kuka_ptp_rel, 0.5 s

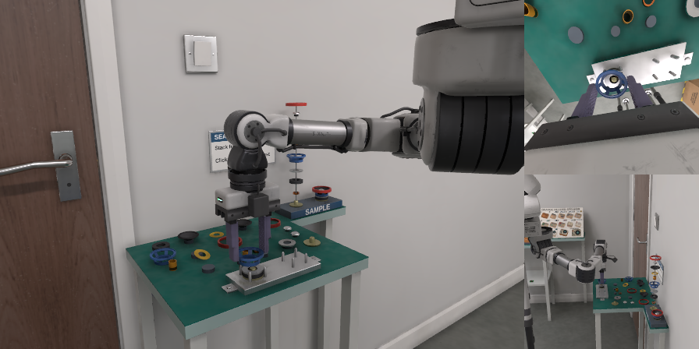R joints 64 81 -90 133 -97 96 -98, 589 17 65, 1 0 -100, -22 -98 0, 54. Torso joints 632. Base. Camera 121 467 354, 67 -70 -22, -73 -69 -2

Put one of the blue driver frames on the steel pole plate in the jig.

PTP_REL {A1 0.85, A2 -0.15, A3 -0.60, A4 0.60, A5 -0.47, A6 -0.26, A7 -0.21}
GRIP(51.4)
